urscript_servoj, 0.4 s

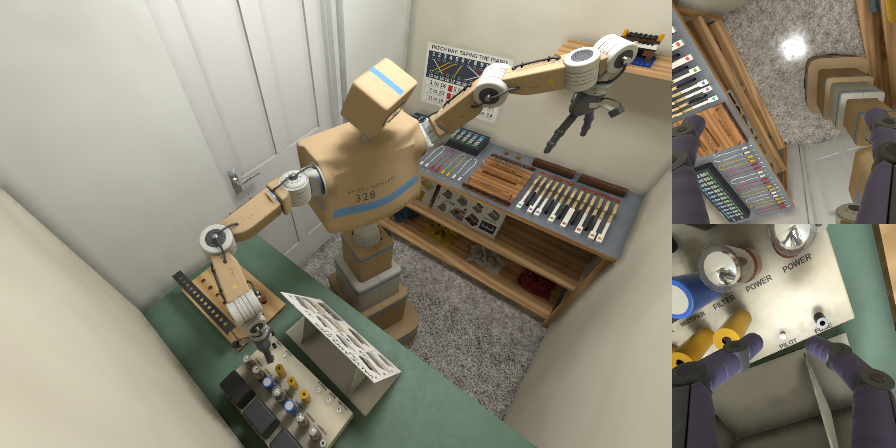R joints 88 78 -106 87 -72 0 -73, 297 -563 157, -1 0 -100, -99 15 1, 34, tips 0 -25 147, 0 26 147. L joints 149 2 146 45 -44 113 -162, 387 436 648, 0 0 -100, 0 -100 0, 126, tips 0 75 146, 0 -74 147. Torso joints 625. Base. Camera 798 -489 1227, -61 27 -74, 47 88 -7
servoj([1.5334, 1.3677, -1.8504, 1.5166, -1.2587, 0.0052, -1.2688]) # right
rq_move(186) # right
set_thumb([0.000, -0.025, 0.147]) # right
set_index([0.000, 0.026, 0.147]) # right
servoj([2.5934, 0.0294, 2.5523, 0.7830, -0.7681, 1.9735, -2.8267]) # left
rq_move(0) # left
set_thumb([0.000, 0.075, 0.146]) # left
set_index([0.000, -0.074, 0.147]) # left
set_torso([0.625])
set_base([0.000, 0.000, 0.0000])

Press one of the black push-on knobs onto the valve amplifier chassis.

servoj([1.4291, 1.6795, -1.8648, 1.8090, -1.1478, -0.0861, -1.1555]) # right
rq_move(181) # right
set_thumb([0.000, -0.027, 0.146]) # right
servoj([2.5874, 0.0323, 2.5535, 0.7755, -0.7659, 1.9745, -2.8230]) # left
set_base([0.000, 0.000, 0.0001])
